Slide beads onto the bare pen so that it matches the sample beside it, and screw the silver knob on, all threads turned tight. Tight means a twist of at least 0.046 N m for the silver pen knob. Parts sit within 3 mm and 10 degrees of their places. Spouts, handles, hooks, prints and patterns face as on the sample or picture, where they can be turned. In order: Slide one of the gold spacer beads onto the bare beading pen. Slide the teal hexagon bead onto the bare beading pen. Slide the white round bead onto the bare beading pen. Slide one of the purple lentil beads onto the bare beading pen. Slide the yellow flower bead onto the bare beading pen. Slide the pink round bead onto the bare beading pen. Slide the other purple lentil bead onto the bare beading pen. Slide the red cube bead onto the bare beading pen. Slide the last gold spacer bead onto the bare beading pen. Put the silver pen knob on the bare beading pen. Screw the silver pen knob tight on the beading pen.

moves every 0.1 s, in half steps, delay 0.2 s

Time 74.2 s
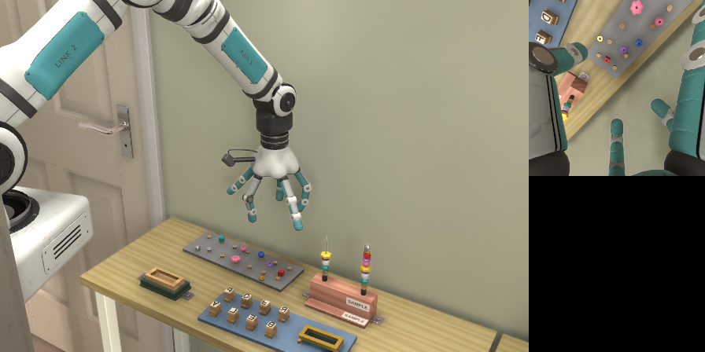C526 R506666544501600499574500567095t500439647i609465633m531543647r469543647l388464629e451534492

R458546539501484498500t500509500m493490500r507490500
R459550537503484499500t500510500m493490500r507490500
R464552534502484501500t500511500m493490500r507490500
R471554526500486500500t500512500m493490500r507490500
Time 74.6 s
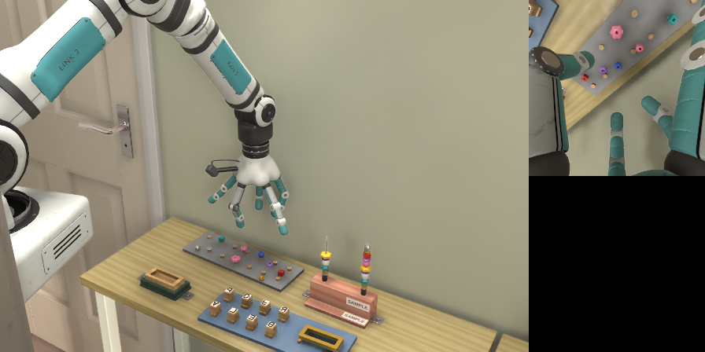C526 R497676553501600500566500575070t500449647i609465633m523532647r477532647l388464629e449539499

R478554519500488500500t500512499m493490499r507490499
R484548513500490500500t500512499m496495499r504495499
R488540507500494500500t500511500m496495500r504495500
R493532503503496499500t500511500m497496500r503496500
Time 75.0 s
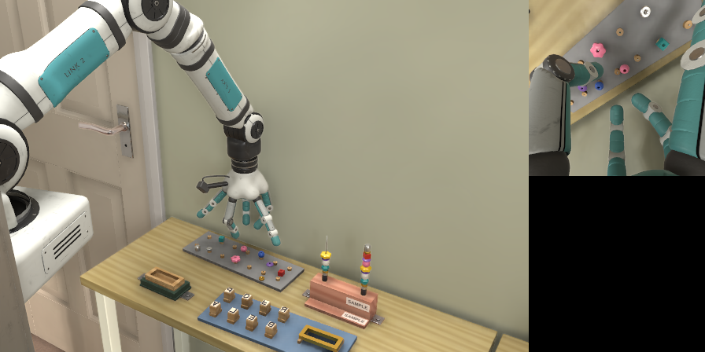C526 R491688559500600500558500582042t500464647i609465633m515521647r485520647l388464629e449547506

R497524501t500511500
R499516497t500505498i503499497m496495498r504495498l500500501
R501506498500500500500t500501500i504499496m499499500r500499500l499500500
Rt500501500
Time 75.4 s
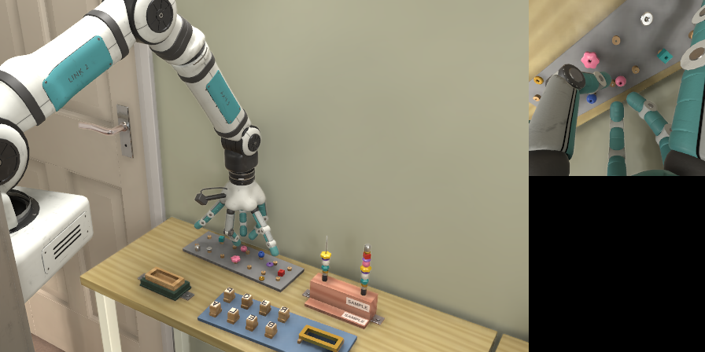C526 R490695560500600500556499583026t500477646i609465633m512517647r488516647l388464629e449552509

R498498499t500504499i503499497m498497498r502497498l501500501
Rt500515493i501499499m492489493r508489493l504501503
R498500499t500500501i504498496m501501500r500501500l501500500
R499506504t500500501i504499497m501500500r500501500
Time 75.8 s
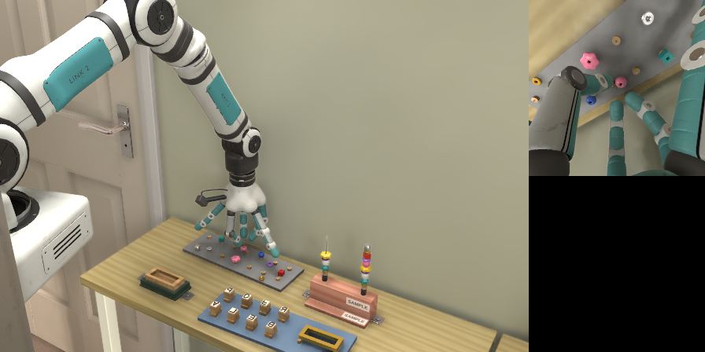C526 R490695560500600500556500583020t500480645i609465633m510514646r490514646l387463629e450553509

R499514509t500494504i504499496m504506504r496507504
R498520506
R499520502l499500500
R498518499l500500501
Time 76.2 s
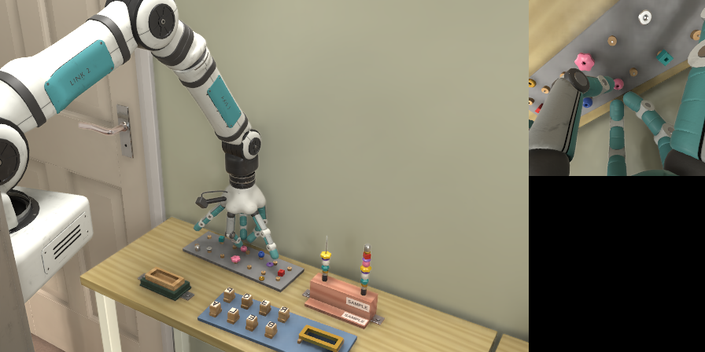C526 R490698561500600500556500583019t500482646i612464630m510514646r490514646l388464629e450555510

R498514499l500500501
R499510497
R499506497
Rl499500499
